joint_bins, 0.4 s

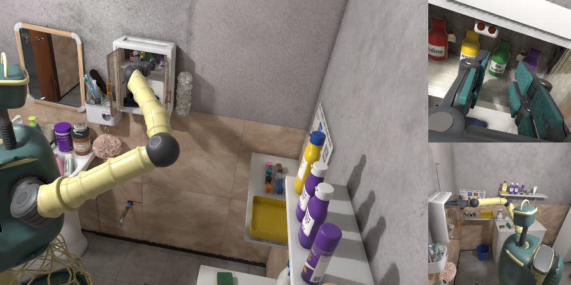R joints 124 29 91 109 53 37 71, 715 196 1488, 68 73 -11, 73 -68 0, 37. Torso joints 630. Base. Camera 15 -1268 2110, 52 65 -55, 82 -57 11

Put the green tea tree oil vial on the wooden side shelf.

123 125 130 125 117 127 133 82 128 128 128 128
